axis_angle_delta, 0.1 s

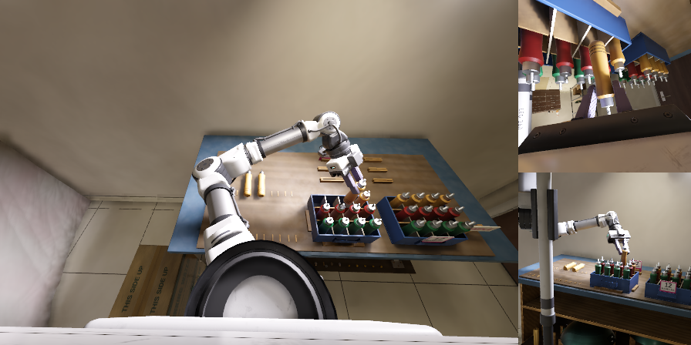R 562 -305 975, -54 -53 -65, 70 -71 0, 30. Base. Camera 245 1 1452, 61 1 -79, 2 -100 0

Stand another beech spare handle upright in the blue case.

position: 0.0 0.1 -0.4; rotation: -0.97 -0.07 -0.23 0.3; gripper: 1.7
base: 0.0 0.0 0.0
